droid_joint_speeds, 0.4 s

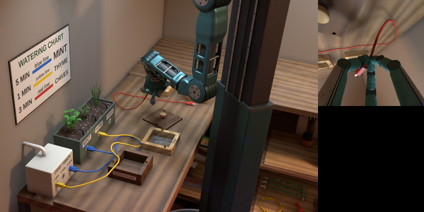R joints 69 -7 108 -26 -100 -8, 121 -357 117, -5 -70 -71, 57 -60 56, 1, tips 0 -13 154, 6 3 153, -6 3 153. Torso joints 813. Base. Camera 837 1218 1042, -38 -78 -50, -91 41 6

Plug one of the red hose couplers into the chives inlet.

[-0.60, 0.12, -0.27, -0.60, -0.30, -0.55, 1.00, 0.000, 0.000, 0.000, 0.000, 0.000, 0.000, 0.000, 0.000, 0.000, 0.000, 0.000, 0.000, 0.000]
